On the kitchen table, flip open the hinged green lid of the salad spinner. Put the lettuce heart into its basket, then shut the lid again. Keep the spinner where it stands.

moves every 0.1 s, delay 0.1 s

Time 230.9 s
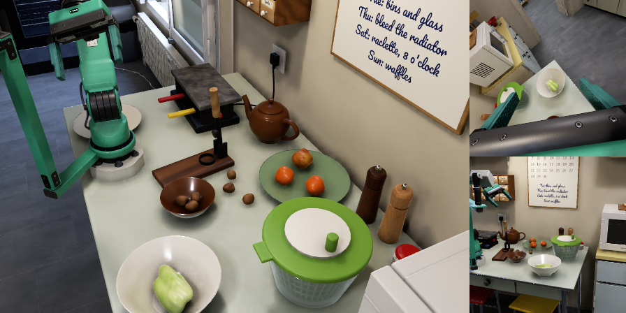C538 R431589429524562425404526491110

hold
R503502499501502497500
R507506497503505492493
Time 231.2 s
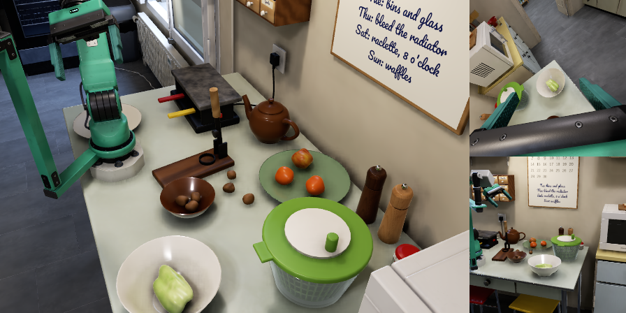C538 R431590429524562425404526491110

R515512494506510483500
R523518490509515474493
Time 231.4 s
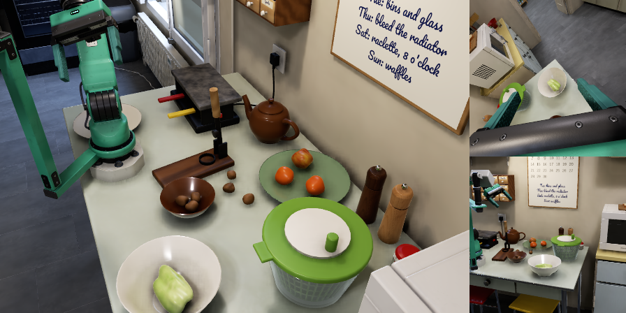C538 R432590428525562426405530494103

R530524487512520467500
R535528485515523461494
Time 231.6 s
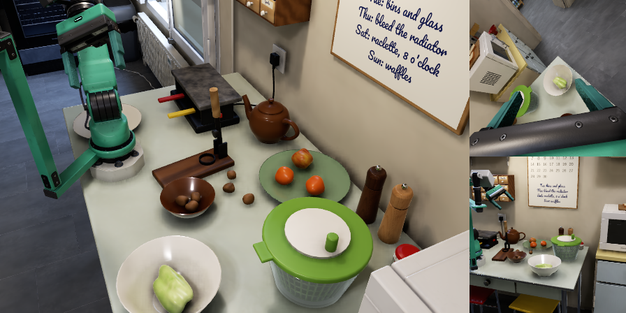C538 R436593427527562427410544504096

R538531485517526458500
R540531484519528456494
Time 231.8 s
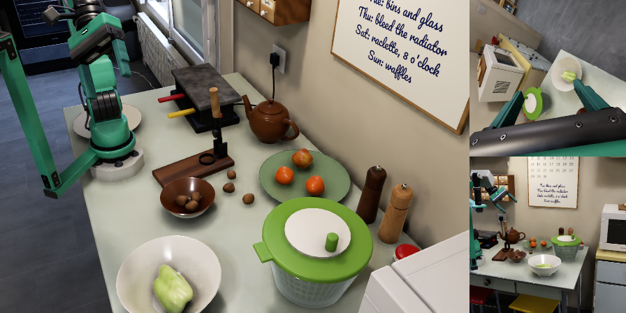C538 R440597425530562428419557515090

R540532484521529456500
R540532484522529457494
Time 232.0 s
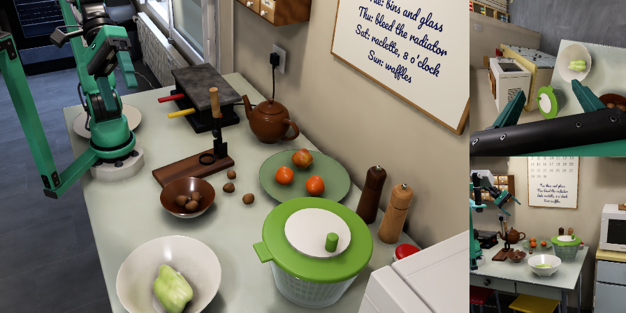C538 R448603421535561429444575537084

R540531484523529457500
R540531485523529458494
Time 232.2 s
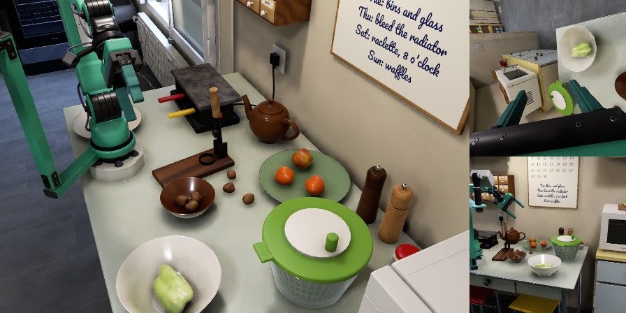C538 R454608419539561431470579553078

R539531485524529458500
R539531485525530459494
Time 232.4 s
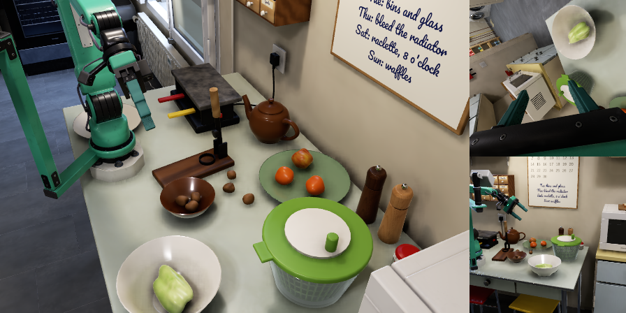C538 R460613416542560432498575566072

R538532485526530460500
R538531484527530460494
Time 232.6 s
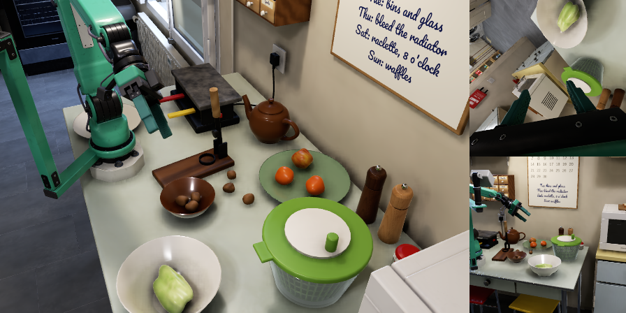C538 R466618413544560433525563574066

R538531484527530461500
R538530484527530461494
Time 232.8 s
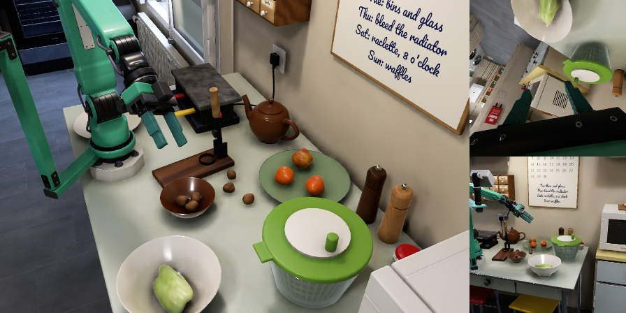C538 R472623411546560435550543575060

R538531485528530461500
R538531485529530461495
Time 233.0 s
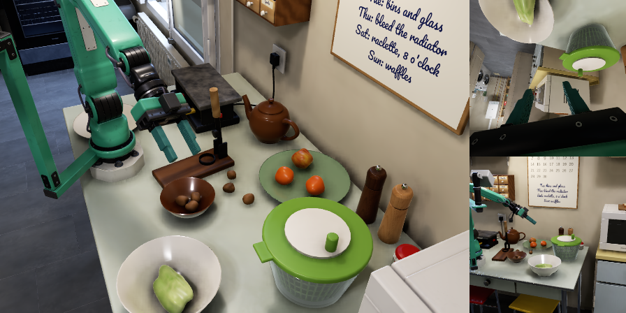C538 R478628408549560436569520570054

R538531485529531462500
R537531484529531462495
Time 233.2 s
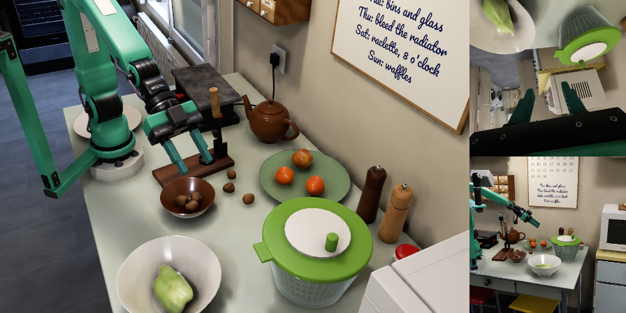C538 R483632406550559437579500562049

R536533484530531463500
R536534483530531463496
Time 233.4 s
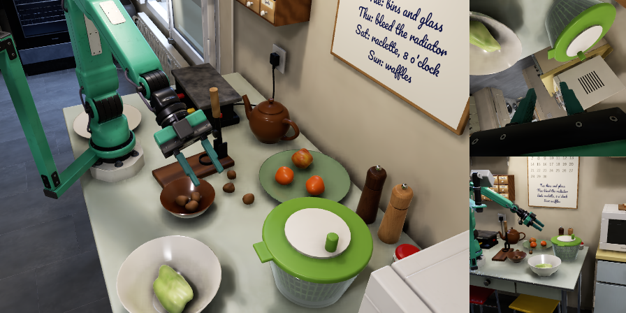C538 R489637404552559438585474546044

R535537482530531464500
R534539482530531464500
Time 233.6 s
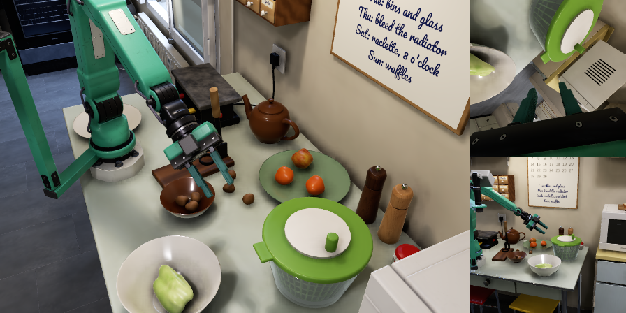C538 R496644400553558439582445519040

R530542481529530466500
R526544480527528469500
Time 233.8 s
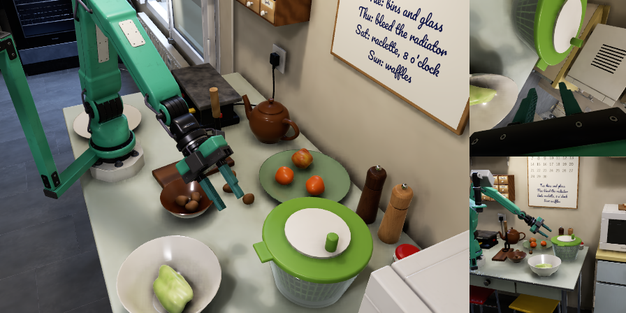C538 R501650397554558439570429495040

R521541483522523475500
R515533486517518480500
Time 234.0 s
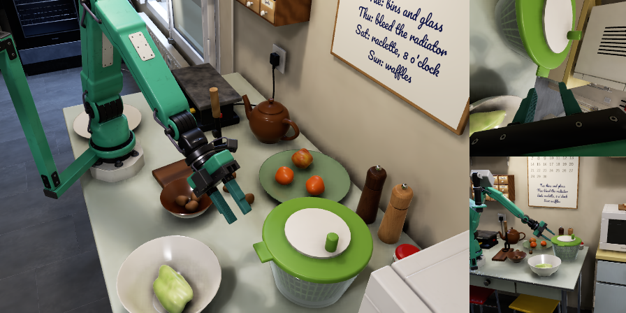C538 R505657394555558440555421474040

R510522491511512487500
R505512495
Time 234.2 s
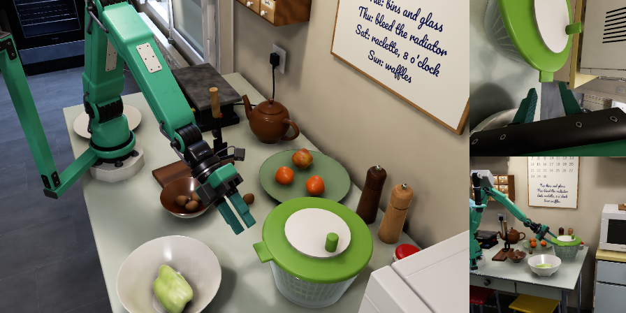C538 R508662391555558440544418462040

hold
hold
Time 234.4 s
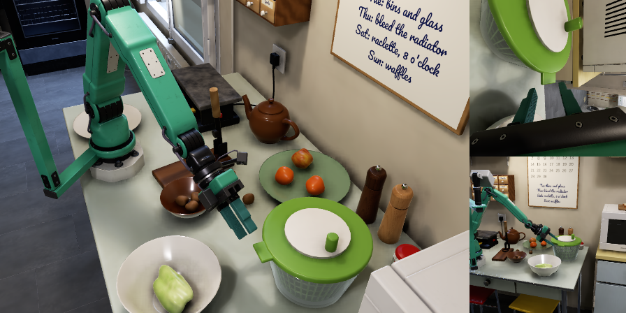C538 R508664391555557440539418458040

hold
R501501499
R504505496
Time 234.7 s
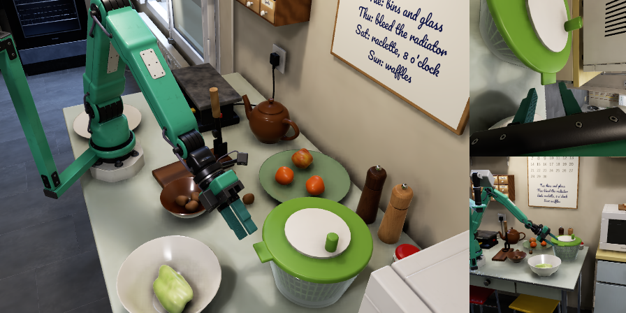C538 R509664391555557440539418458040

R508509491
R512513487
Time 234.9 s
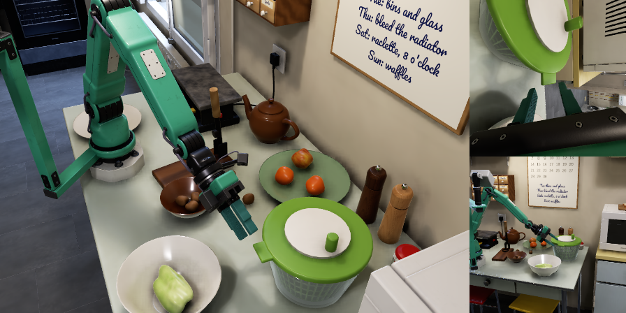C538 R509665390555557440539418458040

R514516484
R514516484
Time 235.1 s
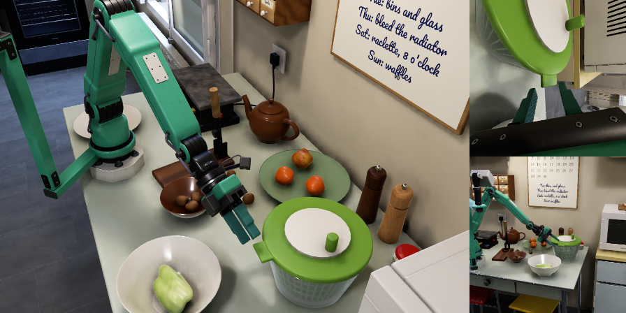C538 R511667388555558440539418458040

R513514485
R509504490499499500500
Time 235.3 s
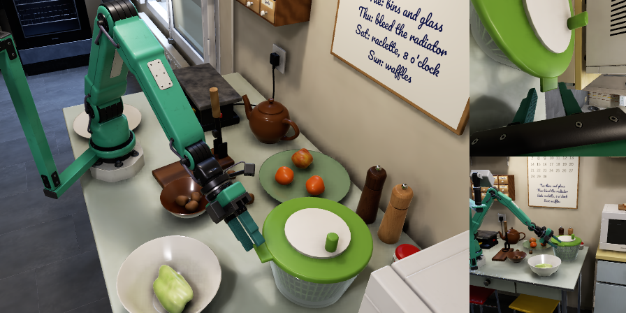C538 R512669386555558440539418458040

R506493495498498501500
R503482499496496504500
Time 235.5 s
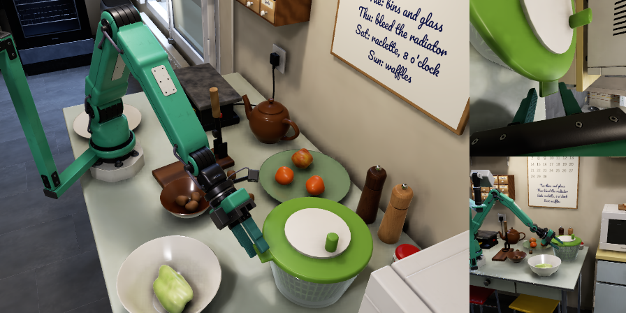C538 R514671384555558440539418458040

R503474501494493507500
R505465502491490509500
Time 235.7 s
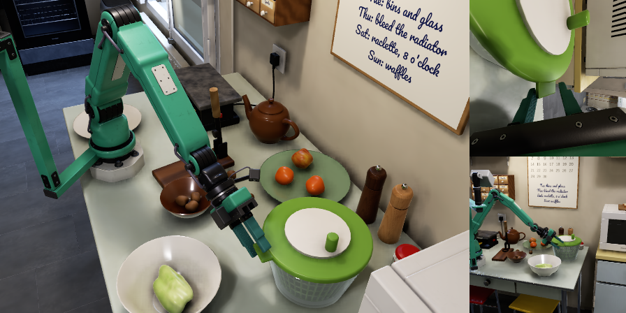C538 R515669383555557439541418460040

R507458504490488511500
R511452506488486512500
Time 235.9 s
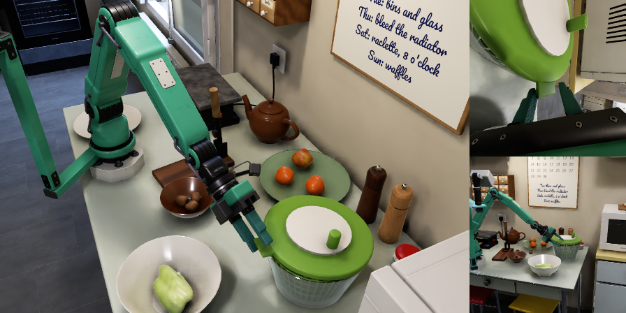C538 R516664384555557440547419465040

R514449507488485513500
R518448509488484513500
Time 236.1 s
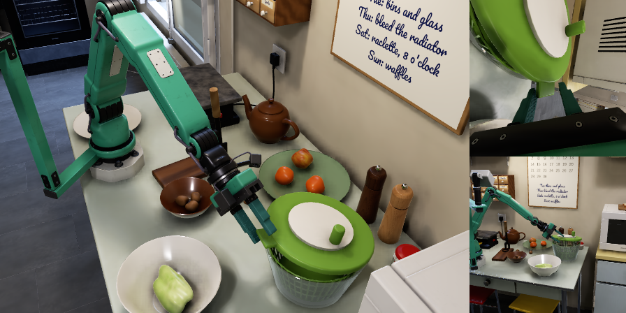C538 R517659384556557440552419472040

R521447510488484512500
R525449512488484512500
